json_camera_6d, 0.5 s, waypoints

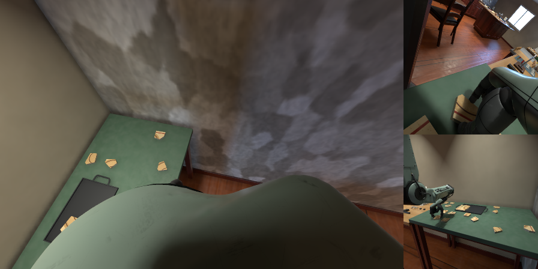R -336 597 717, 0 53 85, 22 83 -51, 27, tips 19 24 149, 20 88 150, 8 52 81, -13 48 73. Base. Camera 945, 0 -53 -85
{"arm": {"position": [-0.336, 0.597, 0.717], "rotation": [0.975, -0.190, 0.120, 0.224, 0.829, -0.512], "gripper": 0.027, "thumb": [0.019, 0.024, 0.149], "index": [0.020, 0.088, 0.150], "middle": [0.008, 0.052, 0.081], "ring": [-0.013, 0.048, 0.073]}, "base": [0.000, 0.000, 0.000]}

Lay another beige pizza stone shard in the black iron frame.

{"arm": {"position": [-0.345, 0.571, 0.701], "rotation": [0.994, -0.089, 0.058, 0.107, 0.846, -0.522], "gripper": 0.012, "thumb": [0.020, 0.034, 0.147], "index": [0.021, 0.079, 0.149], "middle": [0.008, 0.053, 0.077], "ring": [-0.013, 0.050, 0.068]}, "base": [0.000, 0.000, 0.000]}
